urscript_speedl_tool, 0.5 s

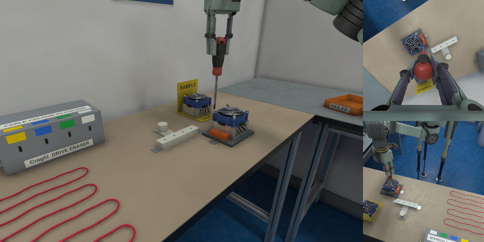R 108 49 647, 0 100 0, -96 0 -29, 33. Base. Camera 1128, 0 40 92, 100 -1 0

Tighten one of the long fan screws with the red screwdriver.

speedl(in_tool([0.000, 0.000, 0.016, 0.00, 0.00, -0.06]), a=5)
rq_move(205)
set_base([0.000, 0.000, 0.000])
